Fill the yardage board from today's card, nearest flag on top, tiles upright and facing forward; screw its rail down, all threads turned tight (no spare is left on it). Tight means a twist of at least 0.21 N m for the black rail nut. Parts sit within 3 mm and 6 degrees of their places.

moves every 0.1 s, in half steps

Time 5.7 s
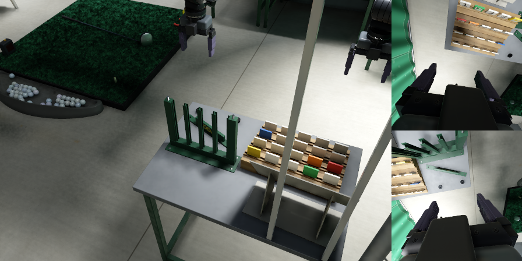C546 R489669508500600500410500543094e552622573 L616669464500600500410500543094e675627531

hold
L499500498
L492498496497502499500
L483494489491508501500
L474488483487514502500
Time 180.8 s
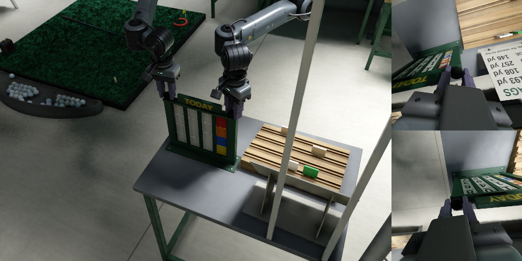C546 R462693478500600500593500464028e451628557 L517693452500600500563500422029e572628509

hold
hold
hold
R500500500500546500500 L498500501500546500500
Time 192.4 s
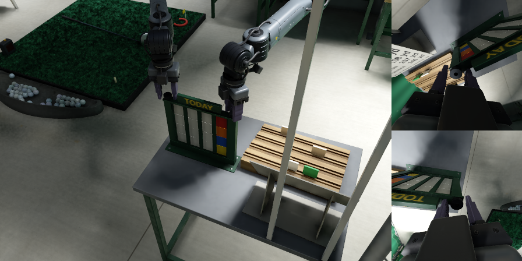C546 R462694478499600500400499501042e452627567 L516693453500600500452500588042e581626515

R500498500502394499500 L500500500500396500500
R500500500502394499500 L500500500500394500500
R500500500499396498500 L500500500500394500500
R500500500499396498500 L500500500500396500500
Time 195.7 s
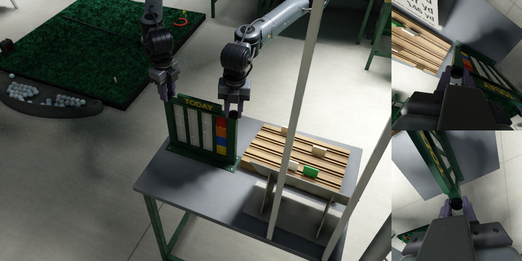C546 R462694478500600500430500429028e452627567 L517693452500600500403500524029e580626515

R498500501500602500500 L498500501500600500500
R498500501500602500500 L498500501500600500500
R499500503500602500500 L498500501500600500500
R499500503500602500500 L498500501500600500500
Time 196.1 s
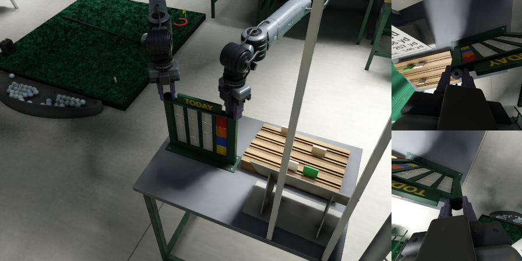C546 R462694478500600500400500499028e452627567 L517693452500600500447500585029e581626515

R499500503500602500500 L498500501500600500500
R499500503500602500500 L498500501500602500500
R499500503500602500500 L498500501500602500500
R501500502500602500500 L498500501498600501500
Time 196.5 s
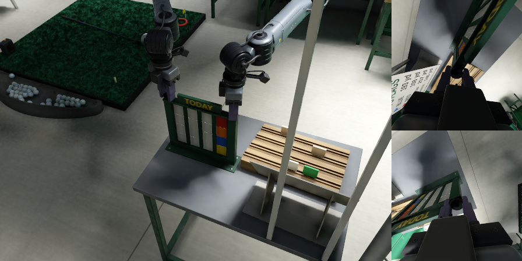C546 R461694478500600500429500570028e453627566 L517693452500600500521500598029e580626514

R501500502500602500500 L498500501498600501500
R501500502500602500500 L498500501500600500500
R501500502500602500500 L498500501500600500500
R501500502500600500500 L498500501500600500500
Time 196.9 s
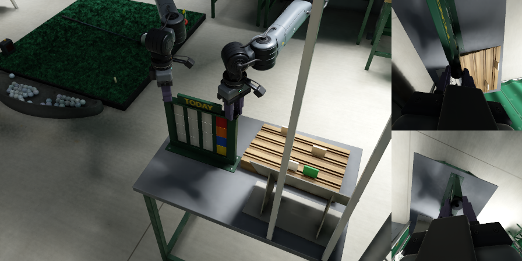C546 R461694478500600500499500600028e454628563 L517693452500600500583500556029e578627512

R501500502500602500500 L498500501500602500500
R500500500500602500500 L498500501500602500500
R500500500500596500500 L498500501500594500500
R502500499500562500500 L499500498500558500500
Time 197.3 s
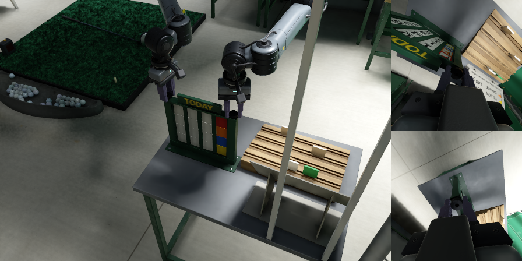C546 R461694478500600500564500577029e456628558 L517693453500600500599500489029e576627507

L499500498500522500500
R500500500
hold
R500500500500508500500 L499500498498508501500
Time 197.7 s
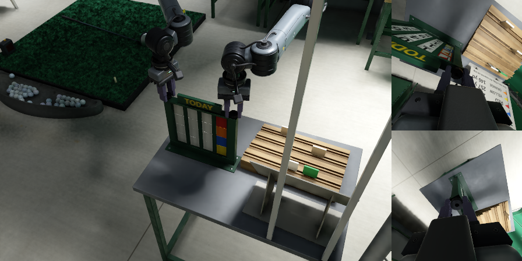C546 R462694478500600500567500574029e457628558 L517693453500600500599500484028e576628506

R500500500500546500500e503500498 L499500498498546501500e502502492
R500500500500582500500e502500499 L499500498500580500500e497502492
R498500501500562500500 L498500501500562500500
R500500500500522500500 L498500501
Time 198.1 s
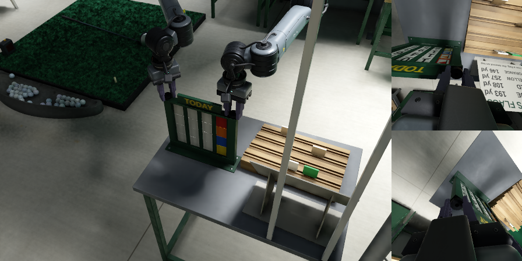C546 R462694478500600500591500542029e457628557 L517693453500600500585500447029e576628505

R500500500
hold
L498500501500504500500
L498500501500520500500e498500504
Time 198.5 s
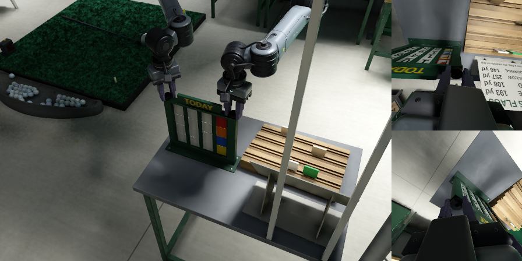C546 R462694478500600500591500542028e457628557 L517693453500600500583499444029e576628505

L497500499501532502500
L497500499501524502500e499500503
hold
L498500501
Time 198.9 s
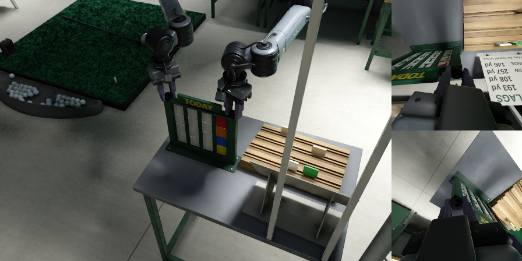C546 R462694478500600500591500541028e458628557 L517693452500600500575500433028e576628505

hold
L498500501500504500500
L498500501500520500500e501500502
L498500501500534500500
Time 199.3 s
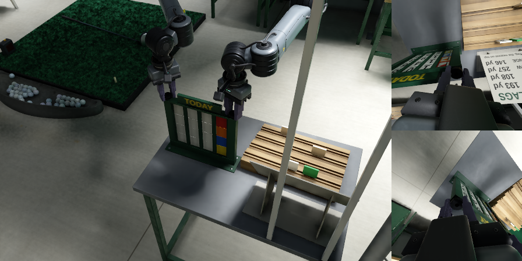C546 R462694478500600500591500541028e458628557 L517693452500600500569500427029e576628506

L498500501500526500500
hold
hold
R500500500500520500500e495500503
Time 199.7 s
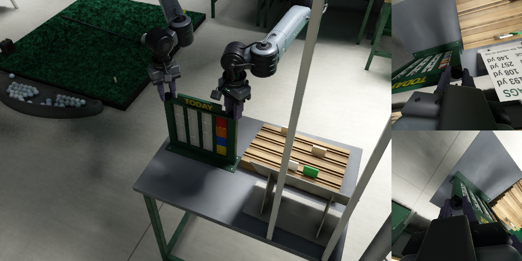C546 R462694478500600500592500540029e458628557 L517693452500600500563500422029e576628505

R500500500500536500500
R498500501500528500500
R500500500500512500500
hold
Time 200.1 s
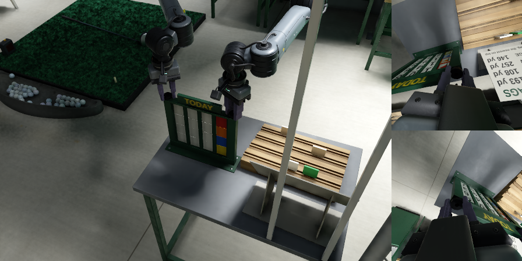C546 R462694478500600500597500526029e458628557 L517693452500600500563500422029e576628505

hold
R500500500500502500517 L498500501500502500517
hold
hold
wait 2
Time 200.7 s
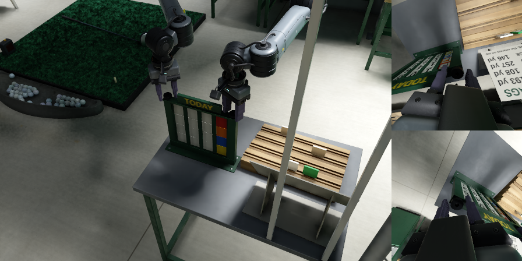C546 R462694478500600500597500525046e458628557 L516693453500600500562500422046e575628505

hold
R500496500500498500500 L502496499500498500500
R498486501500492500500 L502486499500490500500
R496478501500484500500e451500509 L500478500500484500500e476498543
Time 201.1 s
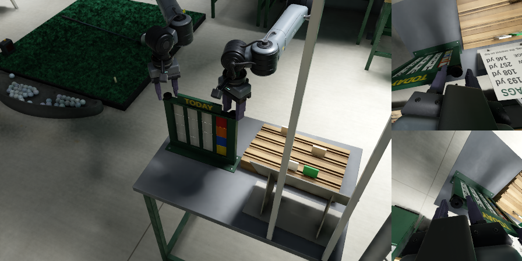C546 R462692478500600500596500529046e455628557 L516691452500600500566500425046e573628507

R497472502500478500500 L503472501500478500500
R497470507500476500540 L507470500500476500540
R493470504500474500540 L508470497500474500540
R492472506502474499540 L511472498500474500540
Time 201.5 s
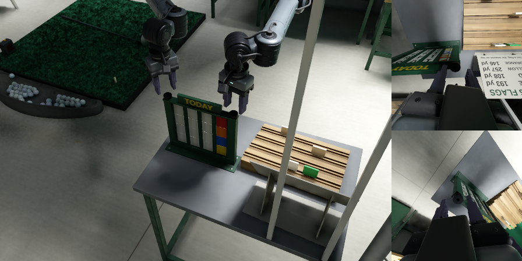C546 R460685479499600500588501547053e443628558 L518685452500600500579500438046e566627517

R490474507502474499540 L513476498500474500540
R489478509499474498534 L514478496499474498540
R487480509499474498500 L517480496499474498540
R484484513500476500500 L519484497500476500540
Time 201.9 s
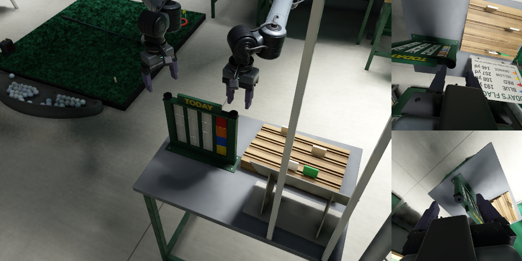C546 R458680481500600500577500563094e437627561 L521680451500600500589500455055e562625523

R482486512500476500500 L520486494500476500540
R480488513500474500500 L523488494500474500532
R480490513500474500500 L526490495500474500500e507496514
R481494515500478500500 L524492493500478500500e513496513
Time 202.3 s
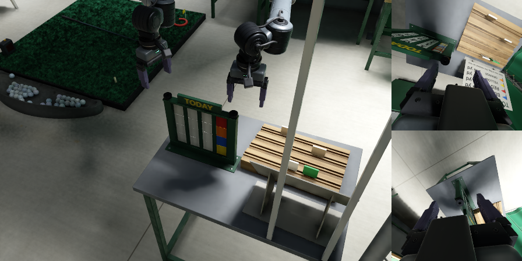C546 R453678484500600500564500577094e435625565 L526678450500600500596500473086e561624526

R483496514500482500500 L523496494499482498500e507498507
R487498509501488502500 L514498496499488498500e502498503
Le502500503
L502500499500498500500
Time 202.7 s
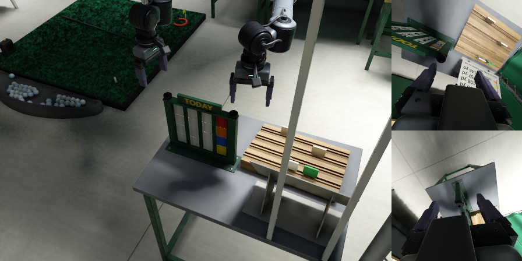C546 R451678486499600500558500581094e434625567 L529677449500600500598500480094e561624527

hold
hold
hold
hold
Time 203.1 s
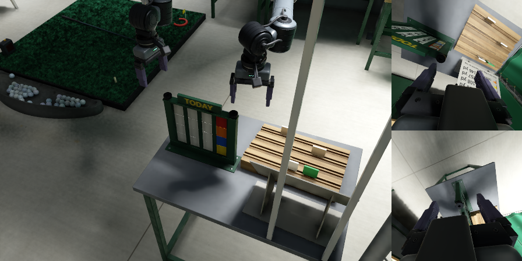C546 R451678486500600500558500581094e434625567 L529677449500600500598500480094e561624527

hold
hold
hold
hold
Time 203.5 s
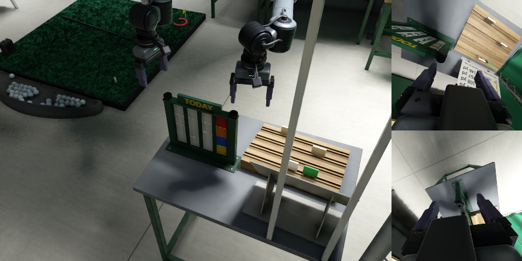C546 R451678486499600500558500581094e434625567 L529677449500600500598500480094e561624527

done
